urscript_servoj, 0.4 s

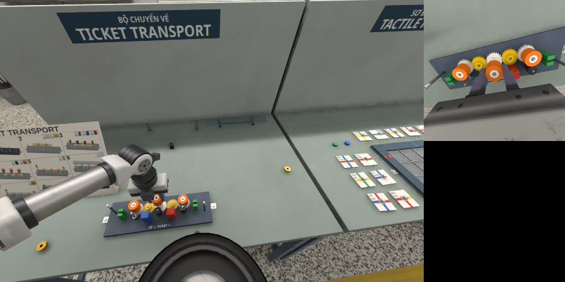R joints -93 105 102 137 88 71 -41, 532 152 906, -1 0 -100, 0 -100 0, 34. Torso joints 678. Base. Camera 250 -10 1471, 69 -9 -72, -12 -99 0
servoj([-1.6301, 1.8280, 1.7754, 2.3826, 1.5284, 1.2468, -0.7189])
rq_move(177)
set_torso([0.678])
set_base([0.000, 0.000, 0.0000])

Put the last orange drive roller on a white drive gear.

servoj([-1.6226, 1.8142, 1.8047, 2.3798, 1.5589, 1.2350, -0.7267])
rq_move(255)
set_base([0.000, 0.000, -0.0001])
